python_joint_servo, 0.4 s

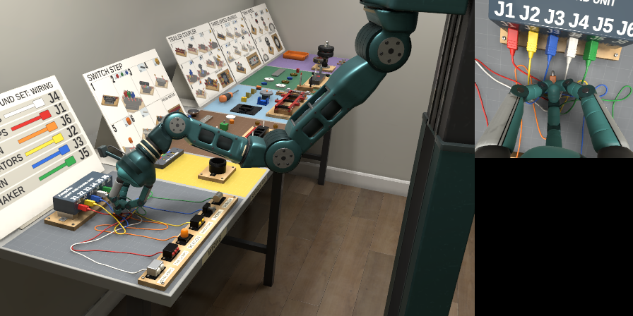R joints -14 33 78 24 -64 130, 657 165 27, 34 -2 -94, -53 -83 -17, 3, tips 0 -11 153, 9 5 152, 7 -4 137. Torso joints 603. Base. Camera 260 1298 674, 10 -92 -39, -99 -13 6
arm.servo_j([-0.237, 0.581, 1.355, 0.416, -1.113, 2.269])
arm.gripper.move(0.003)
arm.move_thumb(0.000, -0.011, 0.153)
arm.move_index(0.009, 0.005, 0.152)
arm.move_middle(0.007, -0.004, 0.137)
torso.move(0.603)
base.move(0.000, 0.000, 0.000)

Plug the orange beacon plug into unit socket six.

arm.servo_j([-0.245, 0.554, 1.403, 0.405, -1.130, 2.286])
arm.gripper.move(0.002)
